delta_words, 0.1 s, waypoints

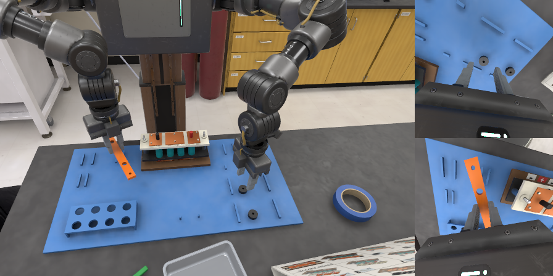R -241 553 534, 0 100 0, 84 0 55, 21. L 135 590 461, 0 100 0, 40 0 -92, 46. Base. Camera 662, 3 69 73, 100 -5 0

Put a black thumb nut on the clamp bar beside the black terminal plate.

R right 32 up 14 away 12 ccw 14 close 21 L right 0
